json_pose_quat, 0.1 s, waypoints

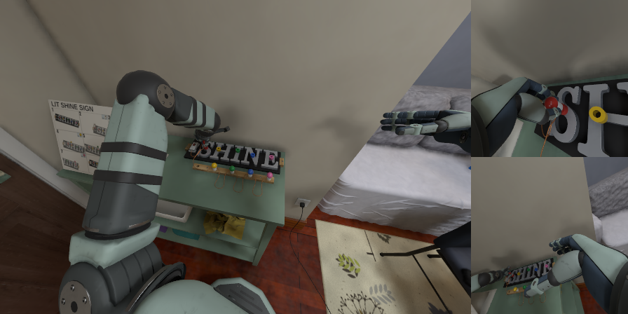R 487 -125 385, -1 95 -31, 96 -8 -26, 81, tips 13 -10 103, 18 89 104, 3 90 105, -11 90 102. L 572 420 59, 10 4 -99, -49 -87 -8, 9, tips 12 -28 104, 20 -50 106, 5 -50 105, -8 -37 47. Base. Camera 126 34 558, 62 31 -72, 44 -90 0
{"right": {"position": [0.487, -0.125, 0.385], "rotation": [0.471, -0.643, -0.489, -0.353], "gripper": 0.081, "thumb": [0.013, -0.010, 0.103], "index": [0.018, 0.089, 0.104], "middle": [0.003, 0.090, 0.105], "ring": [-0.011, 0.090, 0.102]}, "left": {"position": [0.572, 0.420, 0.059], "rotation": [0.031, -0.965, 0.256, -0.042], "gripper": 0.009, "thumb": [0.012, -0.028, 0.104], "index": [0.020, -0.050, 0.106], "middle": [0.005, -0.050, 0.105], "ring": [-0.008, -0.037, 0.047]}, "base": [0.000, 0.000, 0.000]}

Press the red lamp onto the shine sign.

{"right": {"position": [0.488, -0.125, 0.385], "rotation": [0.470, -0.643, -0.490, -0.353]}, "left": {"position": [0.571, 0.420, 0.058], "rotation": [0.045, -0.964, 0.256, -0.056], "gripper": 0.000, "thumb": [0.015, -0.049, 0.096], "index": [0.017, -0.036, 0.101], "middle": [0.004, -0.041, 0.101], "ring": [-0.008, -0.035, 0.047]}}
